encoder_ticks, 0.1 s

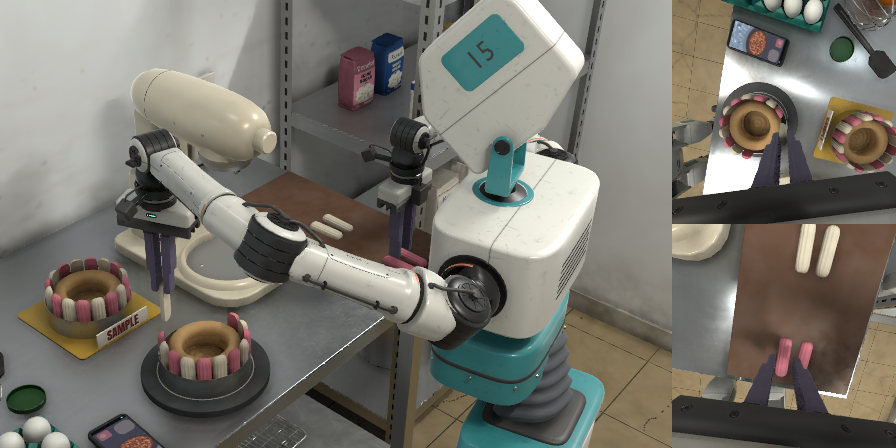R joints 84 52 -75 133 -85 100 -91, 324 -185 56, 0 0 -100, -15 -99 0, 28. L joints 124 36 -120 66 -62 93 126, 553 304 181, 0 0 -100, 98 20 0, 12. Torso joints 351. Camera -344 1414 1204, 38 -75 -54, -88 -47 3
3004,2638,1199,3557,1075,3191,1015,28,3457,2456,682,2804,1338,3110,3476,12,351

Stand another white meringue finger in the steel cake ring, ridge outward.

3003,2637,1199,3556,1073,3190,1016,28,3455,2458,682,2808,1337,3105,3477,11,351
